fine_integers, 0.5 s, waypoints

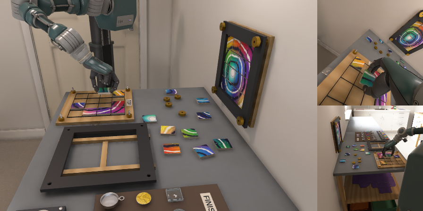R 429 -442 65, 1 0 -100, 71 71 0, 43, tips 15 18 124, 24 76 125, 6 76 125, -10 42 56, -22 42 51. Base. Camera 1139 -1023 452, -53 71 -46, 79 61 2
42949,-44189,6501,11960,28960,-10,4309,1534,1800,12399,2378,7614,12511,645,7603,12495,-1029,4185,5610,-2187,4161,5114,0,0,0

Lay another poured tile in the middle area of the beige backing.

42885,-44181,3140,11961,28962,-19,2840,1640,3423,12091,2250,6822,12397,615,6801,12317,-1049,4203,5573,-2132,4115,5159,-8,4,-2
